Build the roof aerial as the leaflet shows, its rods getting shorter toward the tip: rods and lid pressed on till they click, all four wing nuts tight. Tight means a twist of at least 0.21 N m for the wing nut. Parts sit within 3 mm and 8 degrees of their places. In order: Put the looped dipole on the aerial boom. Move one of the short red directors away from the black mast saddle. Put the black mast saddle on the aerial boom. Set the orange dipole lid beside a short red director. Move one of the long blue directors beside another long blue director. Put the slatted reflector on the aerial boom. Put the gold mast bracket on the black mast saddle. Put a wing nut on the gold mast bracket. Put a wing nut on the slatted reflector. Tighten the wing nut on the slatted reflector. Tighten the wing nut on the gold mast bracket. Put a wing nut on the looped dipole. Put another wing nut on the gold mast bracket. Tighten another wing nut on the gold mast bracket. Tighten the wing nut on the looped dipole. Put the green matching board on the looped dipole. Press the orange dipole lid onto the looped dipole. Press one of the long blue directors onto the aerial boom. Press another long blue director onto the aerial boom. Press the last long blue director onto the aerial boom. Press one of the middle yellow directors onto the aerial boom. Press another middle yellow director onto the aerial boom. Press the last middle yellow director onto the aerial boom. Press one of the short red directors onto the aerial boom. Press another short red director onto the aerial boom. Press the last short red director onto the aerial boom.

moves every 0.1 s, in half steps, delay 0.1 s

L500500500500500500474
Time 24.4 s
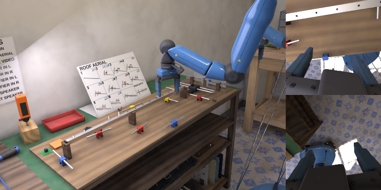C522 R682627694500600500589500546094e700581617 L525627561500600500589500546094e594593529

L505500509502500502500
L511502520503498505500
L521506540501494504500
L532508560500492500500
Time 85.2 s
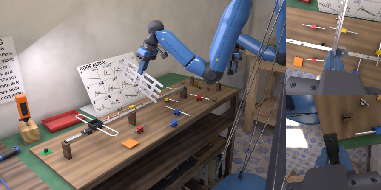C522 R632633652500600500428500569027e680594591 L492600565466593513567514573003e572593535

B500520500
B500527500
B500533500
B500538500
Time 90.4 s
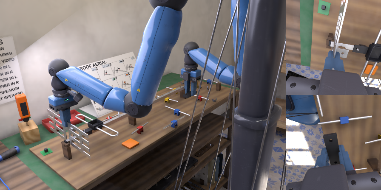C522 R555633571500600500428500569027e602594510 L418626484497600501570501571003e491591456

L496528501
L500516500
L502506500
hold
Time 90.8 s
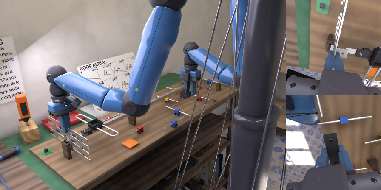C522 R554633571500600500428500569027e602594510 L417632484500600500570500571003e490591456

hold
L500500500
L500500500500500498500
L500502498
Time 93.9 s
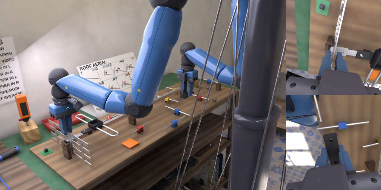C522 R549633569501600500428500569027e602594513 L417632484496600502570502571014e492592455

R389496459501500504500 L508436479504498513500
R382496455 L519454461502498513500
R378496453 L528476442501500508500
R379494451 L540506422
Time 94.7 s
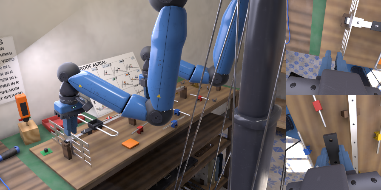C522 R499632549500600501428499569027e573594529 L429624461488599503569506572014e509595447

R380494453498502500500 L532536445494500485500
R384498456 L522528465496500487500
R389500459500500502500 L513520484500500490500
R406504466 L505510493499500494500
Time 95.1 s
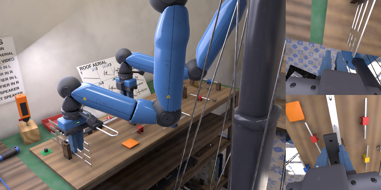C522 R473631539501600500428501570027e550586529 L437632448498600500570501572014e515596446

R429508474
R456510482 L502500500
R477510492
R492506499
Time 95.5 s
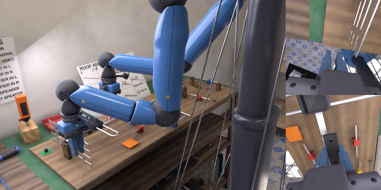C522 R457633533501600500428500570027e536577527 L437633447500600500570500572014e514596446

hold
hold
R500500500
hold
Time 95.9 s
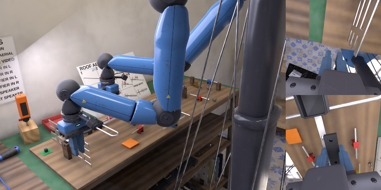C522 R456634532500600500428500570027e535577527 L437633447500600500570500572014e514596446

R502500498
R505500497
R507500495
R507498493
R509498493500500498500
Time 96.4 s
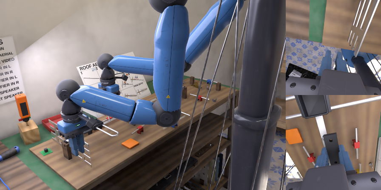C522 R456634532500600500428500570027e536577527 L437633447500600500570500572014e514596446

R509500493
R509500493
R509500493
R509500493
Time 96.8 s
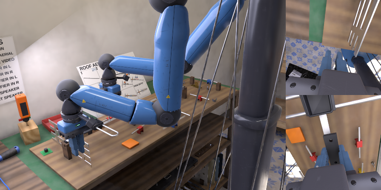C522 R458634530501600500428500570027e538578526 L437633447500600500570500572014e514596446

R509500493502500498500
R505502495
R503506496
R500510500
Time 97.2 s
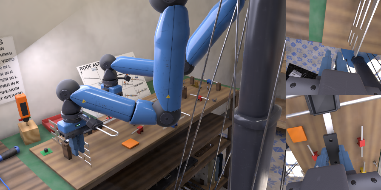C522 R460634529502600502428500570027e539579526 L437633447500600500570500572014e514596446

R500512500
R502510500
R502510500
R500510500
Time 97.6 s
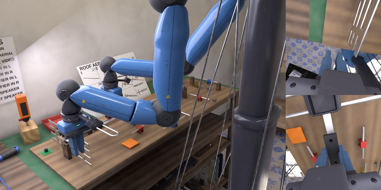C522 R460637529502600501428500570027e539579525 L437633447500600500570500572014e514596446

R500510500
R500510500
R500510500
R500510500
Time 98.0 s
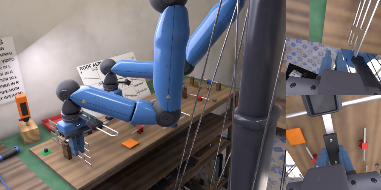C522 R460639529502600501428500570027e539579525 L437633447500600500570500572014e514596446

R502510500
R502508500
R500506500
R500508500500500500500
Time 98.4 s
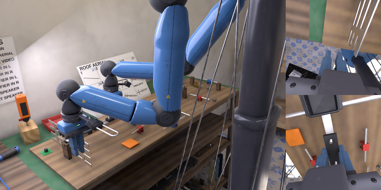C522 R460641529502600501428500570027e539579526 L437633447500600500570500572014e514596446

R500500500
hold
hold
hold
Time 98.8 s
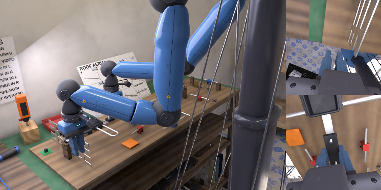C522 R460641529501600501428500570027e539579526 L437633447500600500570500572014e514596446

hold
hold
R502500500500500500514
R502500500500500500512
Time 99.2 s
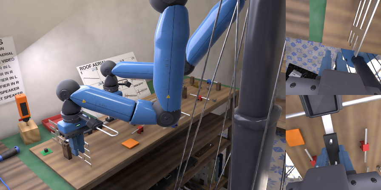C522 R460641529501600501428500570027e539579526 L437633447500600500570500572014e514596446

hold
hold
hold
R498486500502500502500
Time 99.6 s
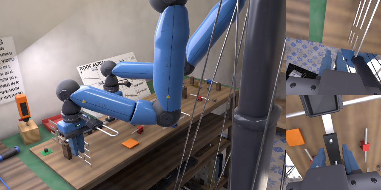C522 R460641529501600501428500570039e539580526 L437633447500600500570500572014e514596446

R498468500501500506500
R498438500500500510500
R496406501500500512500
R503394509500502512500
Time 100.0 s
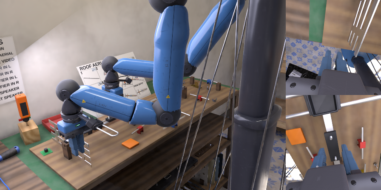C522 R460633529497600502428497570039e541581525 L437633447500600500570500572014e514596446

R513396518500506512500
R533424544500516514500
R556456573500526514500
R575480592500532512500 L500498500
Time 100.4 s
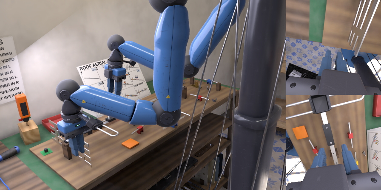C522 R463612534486599502433489574039e545583527 L437633447501600500570500572014e514596446

R582490599500536512500
R584492602502536513500
R584492602502536511500
R584494604501536506500
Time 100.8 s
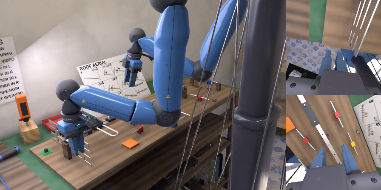C522 R480609555477597507456483588039e561590532 L437633447500600500570500572014e514596446

R584494604501538504500
R586494604504538503500
R588494604504536503500
R588492604502536502500
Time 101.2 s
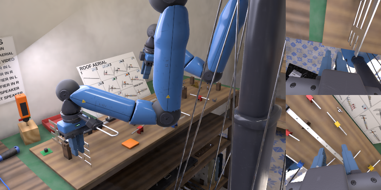C522 R499607577475596515483481597039e572593535 L437633447500600500570500572014e514596446

R588492602502538500500
R588494602502538498500
R588494602502538498500
R588492602500538500500
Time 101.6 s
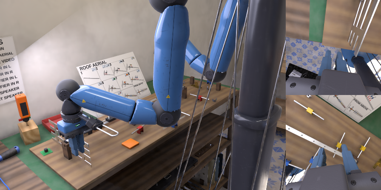C522 R518606600479595522510480597039e577593539 L437633447500600500570500572014e514596446

R588492604500536500500
R590494603500536500500
R590494603498538498500
R588492600496536497500
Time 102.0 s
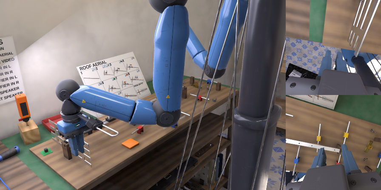C522 R537604622485595526536481591039e578591548 L437633447500600500570500572014e514596446

R588492600496536499500 L500500500
R588492600494538501500
R590492601490538500500
R591492599488536500500
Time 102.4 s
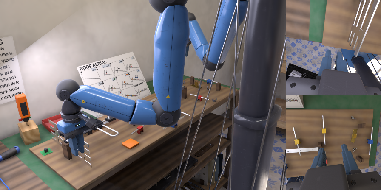C522 R556602644493597525560484578039e580586563 L437633447500600500570500572014e514596446

R589492598488536500500
R576506586488532500500
R563524568488526500500
R542552542488518498500
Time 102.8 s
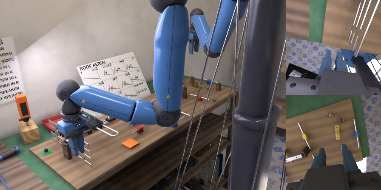C522 R575602664498599516579492561039e584575582 L437633447500600500570500572014e514596446

R519578518488508498500
R506594503488502498500
R502600498488502498500
R500584498490500500500
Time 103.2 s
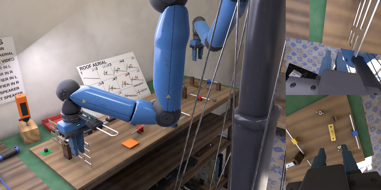C522 R581618670500600506583497555039e586570587 L437633447500600500570500572014e514596446

R500558498494500501500
R500532498496500499500
hold
hold
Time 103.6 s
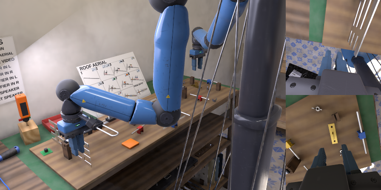C522 R581632669500600500583500555039e586567590 L437633447500600500570500572014e514596446

R500500498
hold
R500506500e500508498 L500506500e502506500
R500522500e500522498 L500520500e502520500
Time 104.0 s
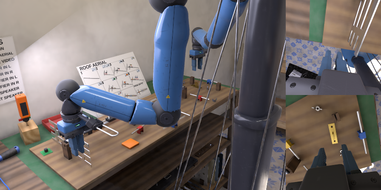C522 R581632669500600500583500555039e586567590 L437633447500600500570500572014e514596446

R500538500e500536500 L500536500e502534500
R500546500e500542500 L500546500e502542500
R500546502e500542500 L500548500e502542500
R500542502e500542500 L500544500e502542500
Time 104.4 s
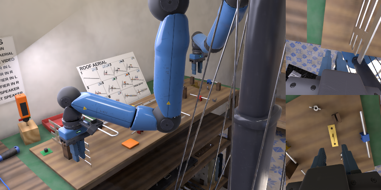C522 R581640669500600500583500555039e586574590 L437641447500600500570500572014e514602446

R500530500e500544498 L500530500e498542500
R500514498 L500512500
hold
hold
